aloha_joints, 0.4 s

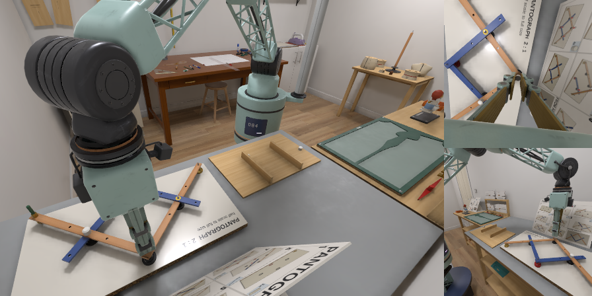R joints 8 55 60 0 64 -145, 1022 -144 97, 0 0 -100, 69 73 0, 14. Torso joints 37. Base. Camera 1213 64 512, -79 -19 -58, -26 97 3
[0.145, 0.964, 1.055, 0.000, 1.124, -2.527, 0.08, 0.037, 0.000, 0.000, 0.000]

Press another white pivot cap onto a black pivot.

[0.146, 0.975, 1.068, 0.001, 1.100, -2.528, 0.00, 0.037, 0.000, 0.000, 0.000]
